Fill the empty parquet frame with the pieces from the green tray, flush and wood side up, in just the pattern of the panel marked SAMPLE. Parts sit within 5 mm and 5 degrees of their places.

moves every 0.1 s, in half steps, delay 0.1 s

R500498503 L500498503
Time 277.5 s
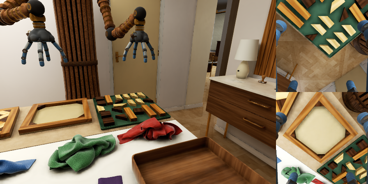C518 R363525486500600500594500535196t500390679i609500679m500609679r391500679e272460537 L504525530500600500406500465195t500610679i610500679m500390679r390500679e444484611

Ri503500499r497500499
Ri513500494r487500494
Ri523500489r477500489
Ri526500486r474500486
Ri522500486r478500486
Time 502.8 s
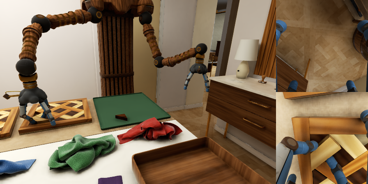C518 R365597440500600500538500592034t500474678i616500677m500528679r384500677e344471527 L617580549500600500410500456195t500610679i610500679m500390679r390500679e551544623

R500496503t500499500m500501500
R500494503t500499500m500501500
R501488504t500498500m500502500
R504480504t500498500m500502500
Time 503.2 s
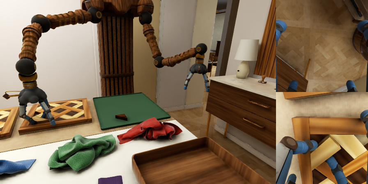C518 R365597440500600500538500592039t500472679i616500677m499530679r384500677e343470527 L617580549500600500410500456195t500610679i610500679m500390679r390500679e551544623

R513478505t500496499m500503499
R522480507t500496500i514500493r486500493
R542482510i517500491m501502500r483500491
R559486514i521500487r483500490e516486485
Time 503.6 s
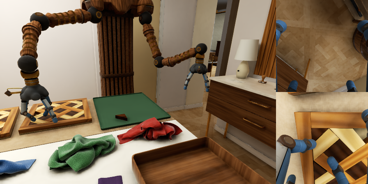C518 R371593442500600500538500592045t500468678i626500672m499532678r374500673e342467527 L617580549500600500410500456195t500610679i610500679m500390679r390500679e551544623

R581490518500502500500i515500489r486500490e525486480
R598492521i513500490r487500490e531492477
R606496525i509500493r489500491e537494475
R609496525i506500495r492500494e541496474
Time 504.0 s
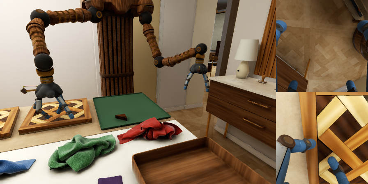C518 R391592446500600500539500592046t500468678i643500660m500533679r358500661e348463522 L617580549500600500410500456195t500610679i610500679m500390679r390500679e551544623

R612496525e547500471
R611498523e552504468
R609498525e557504470
R609496525e556506473
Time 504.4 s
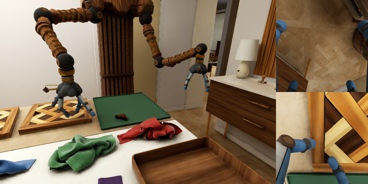C518 R413592450499600500539500592046t500468678i645500658m500533679r354500658e355463518 L617580549500600500410500456195t500610679i610500679m500390679r390500679e551545623

R609496525499502499500e561508472
R611500526e566510472
R611496523e571510473
R611498526e575514475
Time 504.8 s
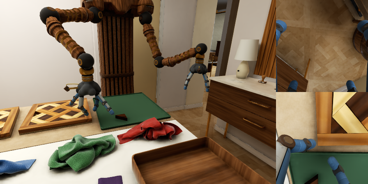C518 R440592456500600500540501592046t500468678i646500658m500533679r354500658e371463510 L617580549500600500410500456195t500610679i610500679m500390679r390500679e551544623

R609498525e579514477
R609498525e582516480
R604498524e580518484
R594502523500502500500e578518488
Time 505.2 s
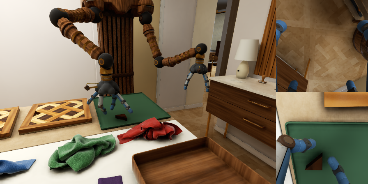C518 R462592461500600500540500592046t500468678i646500658m500533679r354500658e384465507 L617580549500600500410500456195t500610679i610500679m500390679r390500679e551544623

R576506518e568520492
R557510515e555522495
R536512510
R520512507
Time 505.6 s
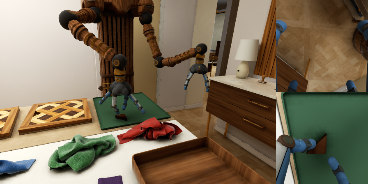C518 R477594464499600500541500591046t500468678i646500658m500533679r354500658e398468505 L617580549500600500410500456195t500610679i610500679m500390679r390500679e551544623

R506508503
hold
R499498501
hold
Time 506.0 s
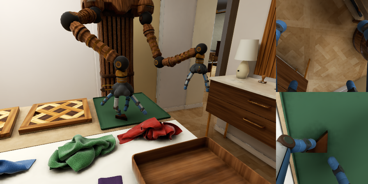C518 R479595464500600500541500591046t500468678i646500658m500533679r354500658e400469505 L617580549500600500410500456195t500610679i610500679m500390679r390500679e551544623

R500500503
R501506501
R501512501
R501518501
R500522503
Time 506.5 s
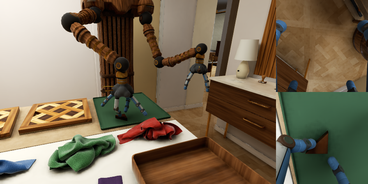C518 R479598464500600500541500591046t500468678i646500658m500533679r354500658e401471505 L617580549500600500410500456195t500610679i610500679m500390679r390500679e551544623

R499518501
R500512503
R500506503
hold
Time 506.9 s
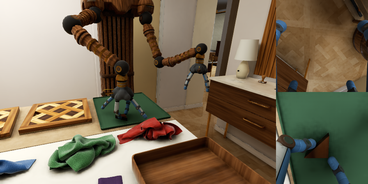C518 R479602464500600500541500591046t500468678i646500658m500533679r354500658e402474506 L617580549500600500410500456195t500610679i610500679m500390679r390500679e551544623

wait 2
Rt500504501m500495500
hold
Rt500505500m500494500
Rt500503499m500496499
Rt500507496i496500504m500490495r503500503
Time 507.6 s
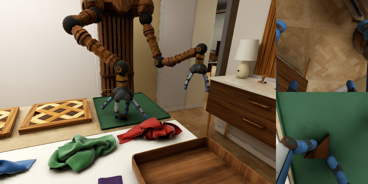C518 R479602464500600500541500591039t500471679i646500658m500530680r354500658e402474506 L617580549500600500410500456195t500610679i610500679m500390679r390500679e551544623

Rt500511494i492500506m500484491r507500506
R500492503t500512494m500482491r507500506
R500484503i492500506r508500506e504492499
R499474501i492500506r508500506e504486496
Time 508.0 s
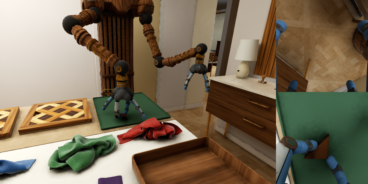C518 R479601464500600500541500591036t500472678i638500664m500528678r360500663e402474506 L617580549500600500410500456195t500610679i610500679m500390679r390500679e551544623

R500466503i492500505r508500506e502482496
R494464503500502500500i492500505r508500505e496482496
R483468502i492500505r508500505
R467476503501506499500i492500505r507500504
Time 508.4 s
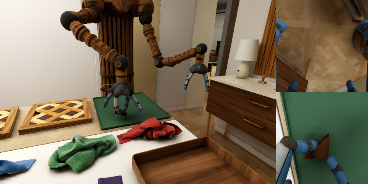C518 R478594464500600500542500591036t500472678i629500670m500528678r370500670e400469505 L617581549500600500410500456195t500610679i610500679m500390679r390500679e551544623

R449480501501508499500i491500505r508500504
R426486502500512500500i491500504r507500504e446486506
R406490504500516500500i493500503r506500503e432484511
R394492502500518500500r506500503e423488516
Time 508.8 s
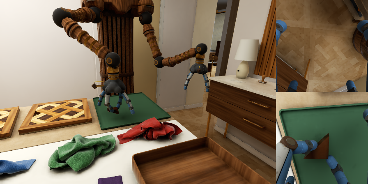C518 R462590464500600499550500586036t500472678i618500676m500528678r379500675e384463507 L617580549500600500410500456195t500610679i610500679m500390679r390500679e551544623

R388496502501518501500e424494521
R388500505503518500500e427494524
R388498505501518499500e425492528
R388498502500518500500e428492531
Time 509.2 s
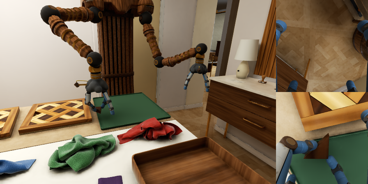C518 R440590464500600500561500580036t500472678i616500676m500528678r383500677e370461511 L617580549500600500410500456195t500610679i610500679m500390679r390500679e551544623

R388498505501518501500e431494534
R388498505501520501500e435496535
R388496502500520500500e440494536
R388496502500518500500e440496538
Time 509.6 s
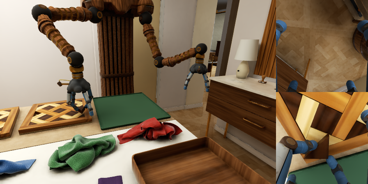C518 R415590464501600500572499570036t500472678i616500676m500528678r383500677e352458519 L617580549500600500410500456195t500610679i610500679m500390679r390500679e551544623

R388498505500518503500e444498540
R388498505500518503500e450498537
R388496502500518500500e454498536
R389500504500518500500e454500542
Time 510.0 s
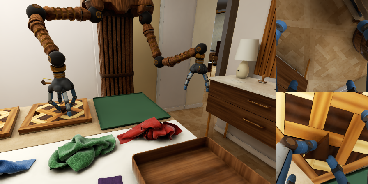C518 R389590464500600500581500559036t500472678i616500676m500528678r383500677e338456528 L617580549500600500410500456195t500610679i610500679m500390679r390500679e551544623

R389496504499518501500e459500541
R391498505501518501500e464506538
R398502504501518501500e472512531
R414502503499516501500e473522533
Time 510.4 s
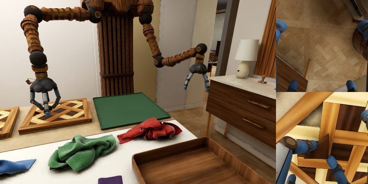C518 R364591465500600501588500547036t500472678i616500676m500528678r383500677e328456538 L617580549500600500410500456195t500610679i610500679m500390679r390500679e551544623

R432506503499512501500e476536536
R452510504500508500500
R473512503
R487508501499502501500
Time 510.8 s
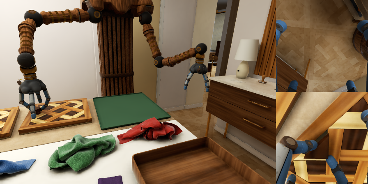C518 R350593465501600501592499539036t500472678i616500676m500528678r383500677e322462546 L617580549500600500410500456195t500610679i610500679m500390679r390500679e551544622

hold
hold
hold
hold
hold
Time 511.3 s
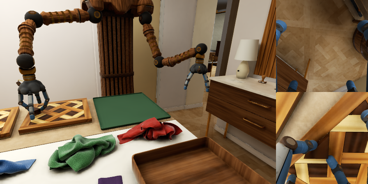C518 R349594465500600500592500539036t500472678i616500676m500528678r383500677e322463546 L617580549500600500410500456195t500610679i610500679m500390679r390500679e551544622

hold
R503496503
hold
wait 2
R504498504497500508500e506502492
